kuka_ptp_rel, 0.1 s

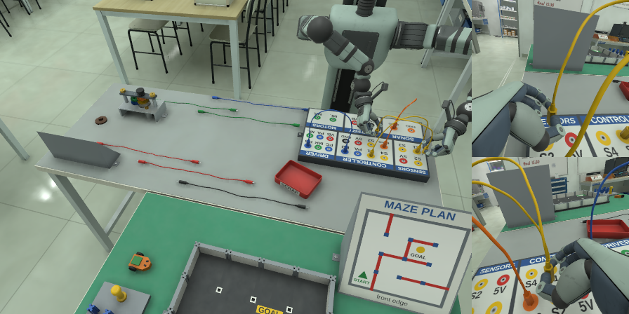R joints 117 -6 59 108 55 45 75, 509 118 100, 38 73 -57, 87 -49 -5, 2, tips 15 28 90, 15 48 91, 5 38 53, -9 35 47. L joints 121 69 39 103 5 -5 -18, 569 265 102, 19 -80 -58, -97 -25 4, 2, tips 15 -28 90, 16 -48 91, 6 -38 53, -9 -36 46. Torso joints 644. Base. Camera 1481 -96 925, -65 -23 -73, -28 96 -5

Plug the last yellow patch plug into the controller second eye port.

R: PTP_REL {A1 -1.23, A2 -1.16, A3 -1.05, A4 -0.64, A5 0.72, A6 1.97, A7 0.76}
R: GRIP(0.0)
L: PTP_REL {A1 -1.67, A2 -0.28, A3 -0.33, A4 -0.25, A5 -2.50, A6 0.71, A7 -1.35}
L: GRIP(0.0)
L: SET_thumb({thumb_x 0.1, thumb_y 1.8, thumb_z 1.8})
L: SET_index({index_x -0.5, index_y -1.9, index_z 1.5})
